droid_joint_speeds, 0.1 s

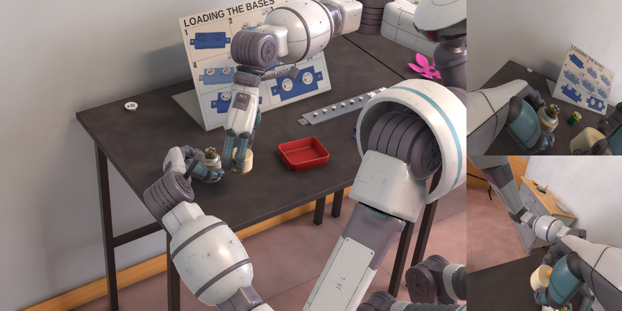R joints 122 6 -84 105 101 -62 -24, 473 305 104, 1 0 -100, -50 86 -1, 46, tips 21 24 153, 30 91 154, 5 89 154. L joints 22 37 28 122 93 -69 26, 558 333 36, 0 -87 -49, -100 0 1, 47, tips 22 -25 153, 30 -92 155, 6 -93 155. Torso joints 270. Camera -585 1274 1214, 59 -53 -61, -64 -77 4

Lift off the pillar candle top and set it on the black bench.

[-0.15, 0.02, -0.17, 0.09, -0.22, 0.14, 0.03, 0.74, 0.000, 0.000, 0.000, 0.000, 0.000, 0.000, 0.000, 0.000, 0.000, 0.00, 0.00, 0.01, 0.01, 0.00, 0.00, 0.01, 0.73, 0.000, 0.000, 0.000, 0.000, 0.000, 0.000, 0.000, 0.000, 0.000, -0.003]
